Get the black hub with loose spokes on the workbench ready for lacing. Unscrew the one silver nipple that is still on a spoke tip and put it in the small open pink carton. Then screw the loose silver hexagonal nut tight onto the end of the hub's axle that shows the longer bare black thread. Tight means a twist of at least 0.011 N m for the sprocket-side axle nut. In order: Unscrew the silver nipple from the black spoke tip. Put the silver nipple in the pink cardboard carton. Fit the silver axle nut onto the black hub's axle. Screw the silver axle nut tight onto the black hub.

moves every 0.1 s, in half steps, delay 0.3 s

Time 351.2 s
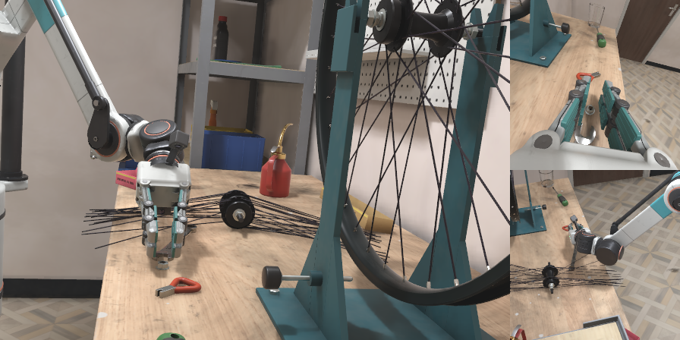C509 R472559441519542411402500479023e384455535

hold
hold
R496502499
R496506501
R498508502
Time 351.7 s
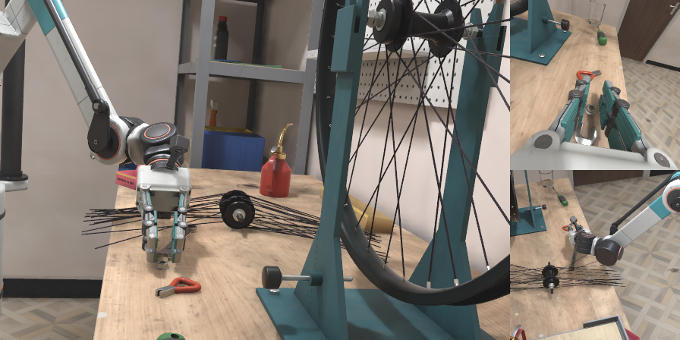C509 R472560441519542412402500479023e385456534

R498508500
R498508500
R498508500
R498496500
hold
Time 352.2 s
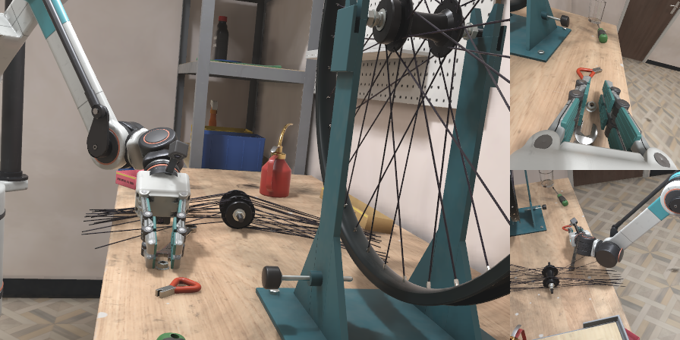C509 R472563441519542411402500479023e386458534

hold
hold
hold
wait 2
R498498502
R497498503500500500477
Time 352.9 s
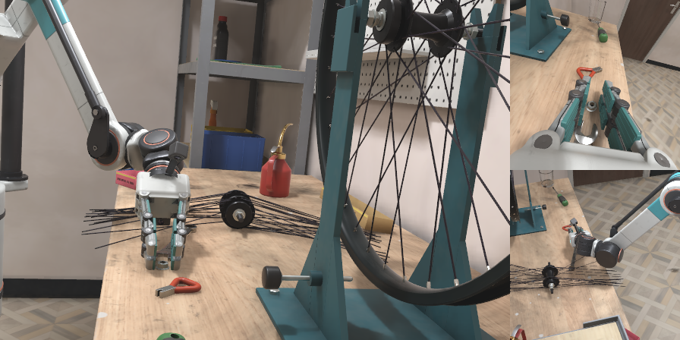C509 R472563441519542412402500479023e386458534

hold
hold
hold
R496492499
R496472499
R498450502
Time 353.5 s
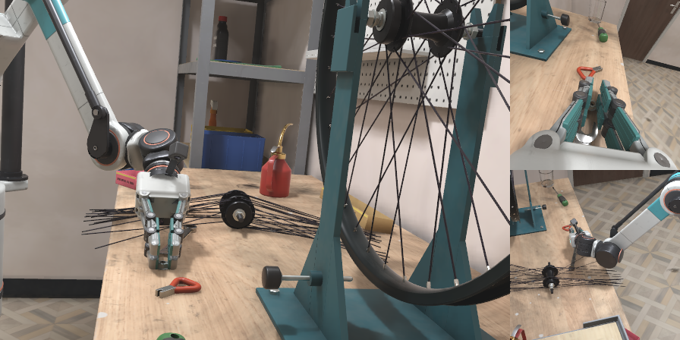C509 R472563441519542412402500479014e386458534

R506446510511496496500
R513456515524492495500
R516474520530490494500
R519490523532488493500
R519496523533486491500
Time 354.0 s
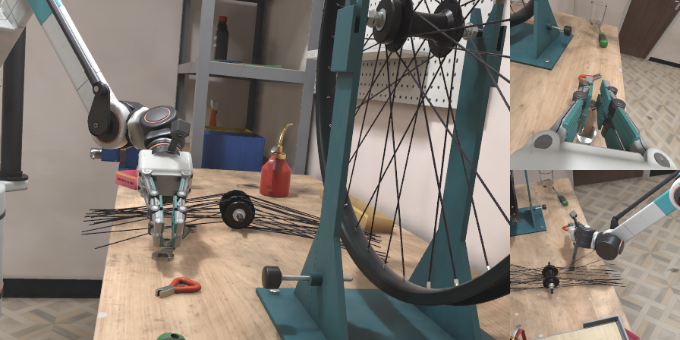C509 R473554443521548415403503477014e380452537

R519498523535486491500
R519498523535486491500
R519498523533486491500
R519496525533486489500
R519496525535486490500
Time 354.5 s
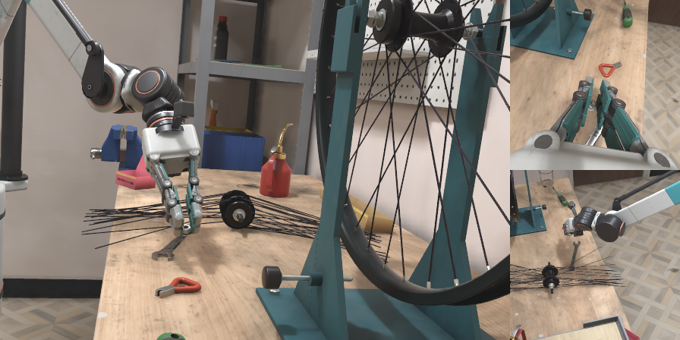C509 R478552449532568434406516470014e371446538

R521496525535486490500
R519498523533486489500
R519498523533486489500
R519498523533486489500
R519498525534486487500
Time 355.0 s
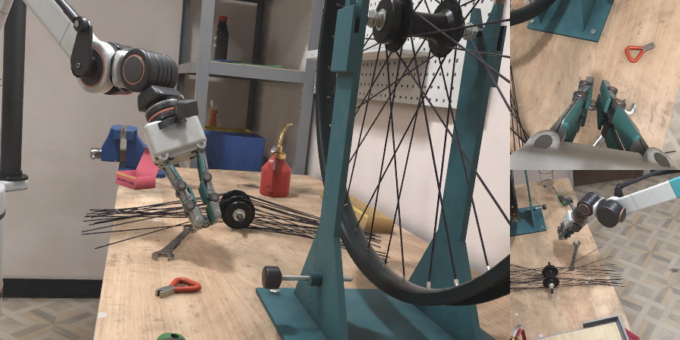C509 R484552455546581464412534467014e368445536

R519498525534486487500
R519496525534486487500
R519496525534486487500
R519496525532486485500
R519498523532486485500
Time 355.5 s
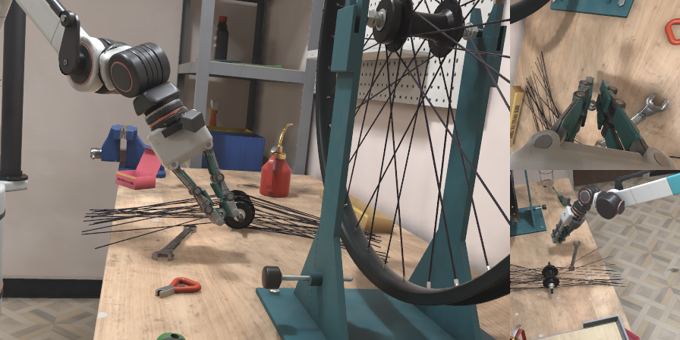C509 R491551463558581500422556471014e369448530

R519498523532486485500
R519498525532486485500
R517498524532486485500
R516500522530488486500
R513516523523490489500
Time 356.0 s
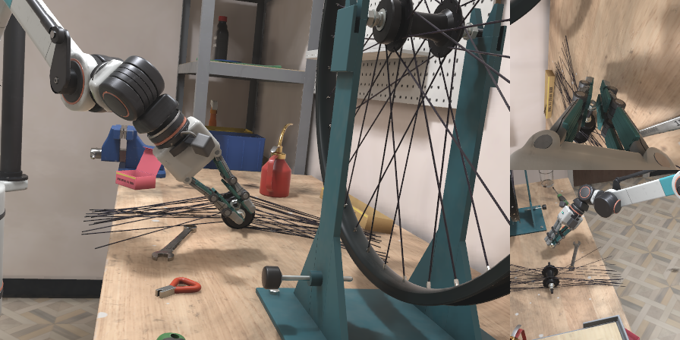C509 R496551469566569528433572480014e374455521

R507530522516494491500
R502536519509496496500
R497534512
R499520506500500500500
hold
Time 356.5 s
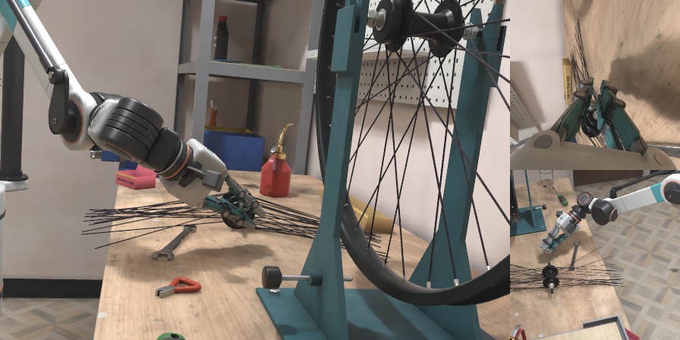C509 R501555476570551550444583493014e380464514

R498496502
R498496502
hold
hold
R497504512
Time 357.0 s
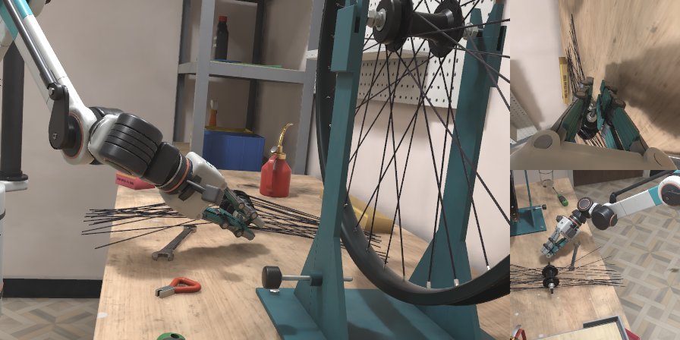C509 R501559477570551551444583493014e382466513

R497512522
R497512524
R496510520
R495504511
hold
hold
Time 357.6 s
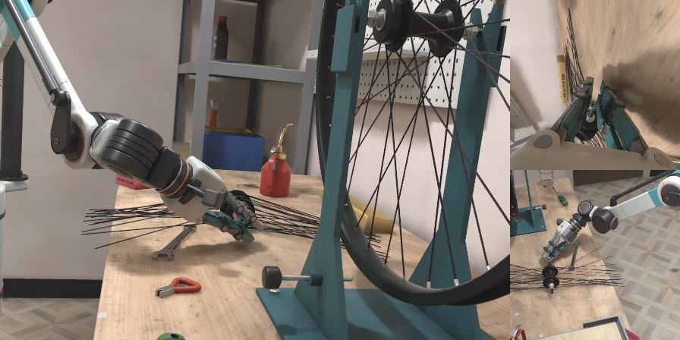C509 R500562481570551551444583493014e382466514

R498496502
R497496503502498500500
R497498505
R499498504
R499496504
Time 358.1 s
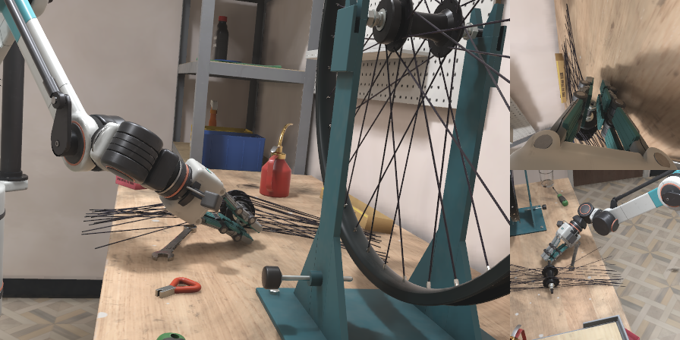C509 R500562482569551551444583493014e382466514

R497496503
hold
hold
R498496502
R497496503
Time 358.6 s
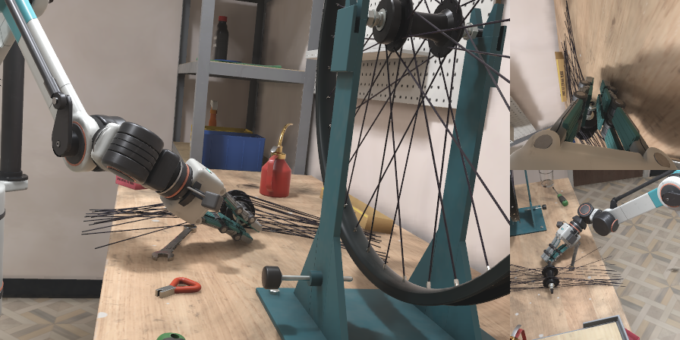C509 R500562483569551552444583494014e382466514

hold
hold
R500496502
hold
R497496503
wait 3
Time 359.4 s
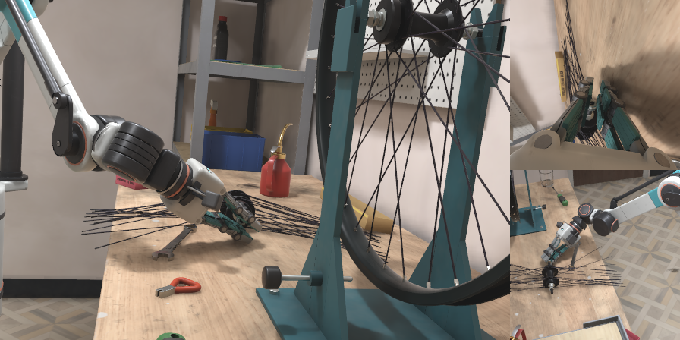C509 R500562484569551552444583493014e382466514

R498496502499500506500
R498496502497502512500
R500496502498502520500
R500498502496500528500
R500498502497500532500
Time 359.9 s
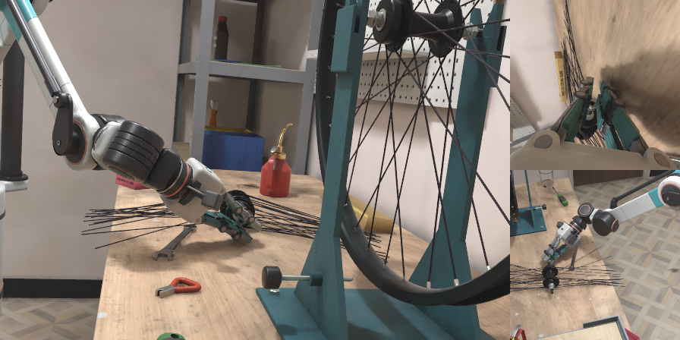C509 R500562484568552551443582493014e382465515

R500498502496502534500
R500498502496500536500
R498498502496500536500
R498498500494502534500
R498498500494502534500
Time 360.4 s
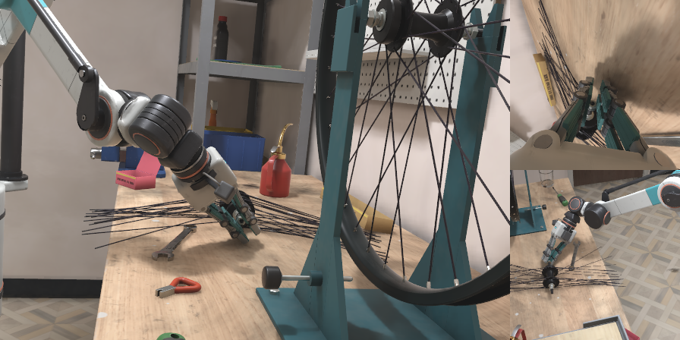C509 R500563484554568550426566491014e384464518

R498498500496500534500
R500498500496500534500
R500498500496502534500
R498498502496502534500
R498496502496500528500
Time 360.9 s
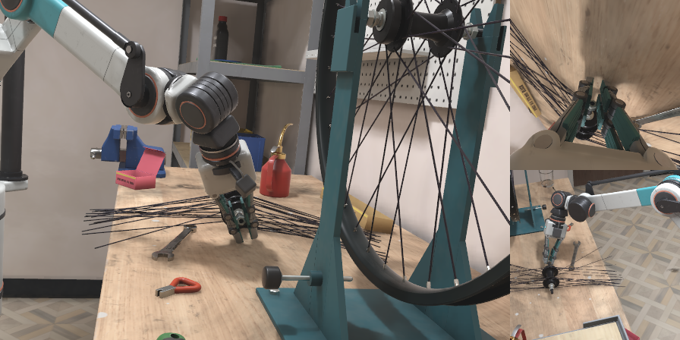C509 R500563484528584546408537489014e390469519

R498496502497500522500
R498498500498502516500
R498498500498502510500
R498496500499500506500
R498496502500500502500
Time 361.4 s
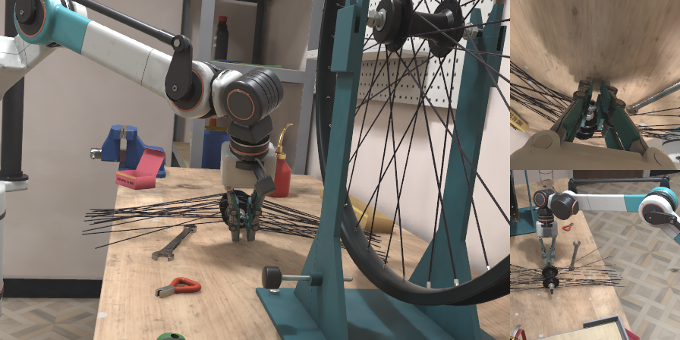C509 R500563484501590543401507488014e398480519

hold
hold
R497498495
R497498493
R498498491
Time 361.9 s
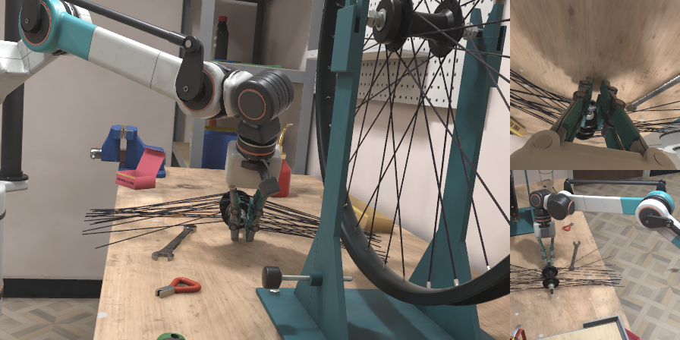C509 R500563484495591542401500488014e400482519

R497498493
hold
hold
R498498498500500500510
R498498498500500500509
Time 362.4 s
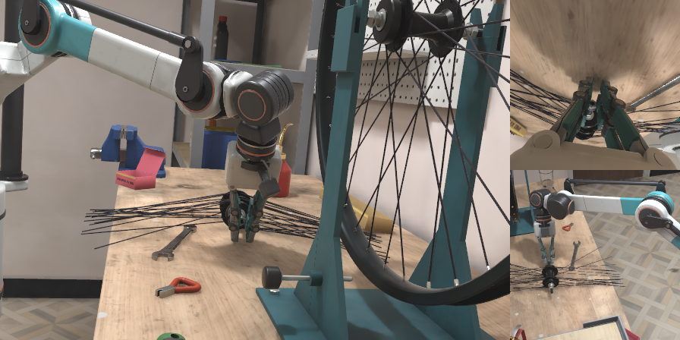C509 R500563483495590542401500488014e400483518

hold
hold
R496496499498500498500
R496494501492500498500
R497494503482500498500
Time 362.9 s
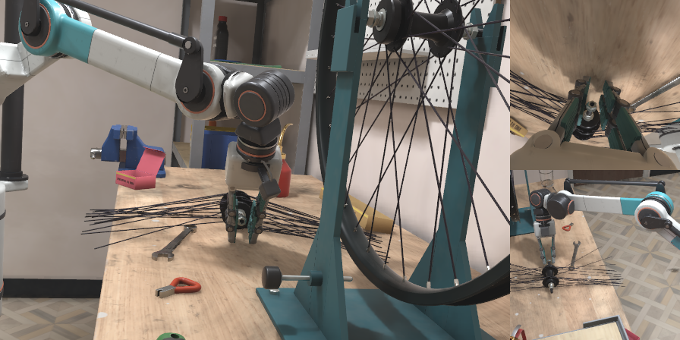C509 R500563483495590542401500488023e401484518

R499492504474500496500
R497490503468500495500
R495492503466500496500
R497492503464500496500
R498492502464500496500
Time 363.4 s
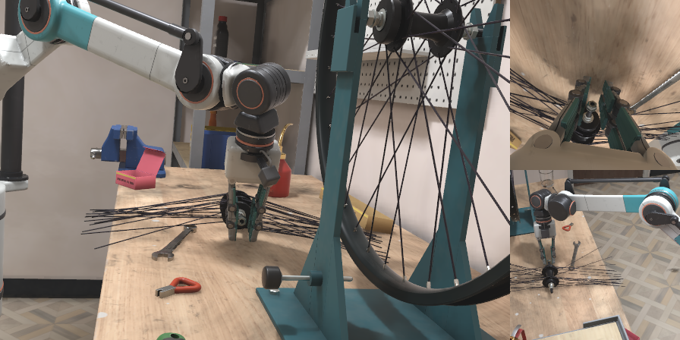C509 R500562483497596528401500488023e398477522

R497490503464500496500
R497490503468500495500
R498490502474500496500
R498492502480500498500
R498494502486500499500
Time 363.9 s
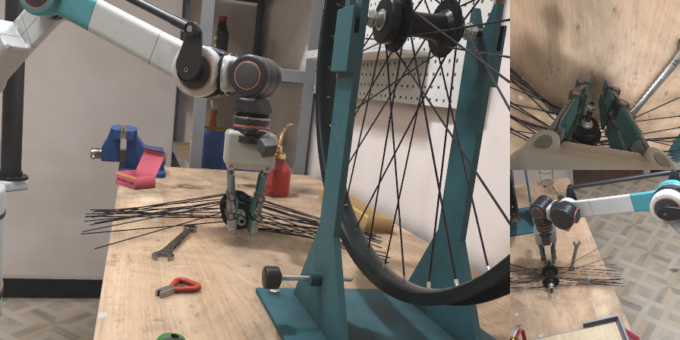C509 R500561484501600495401500488023e393464533

hold
R496498499498500500500
hold
hold
R496496501503500476500
